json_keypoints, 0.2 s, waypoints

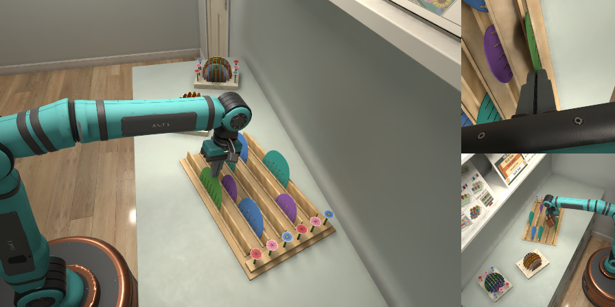R 648 177 110, -23 -10 -97, -88 -40 25, 1. Base. Camera 636 -415 792, 7 70 -71, 100 -8 2
{"arm": {"points": [675.6, 188.7, 226.1, 657.3, 180.9, 107.3, 638.5, 172.4, 112.6]}, "base": [0.0, 0.0, 0.000]}

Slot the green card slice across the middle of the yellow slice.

{"arm": {"points": [683.8, 195.2, 272.8, 665.2, 187.3, 154.1, 647.4, 179.2, 159.2]}}
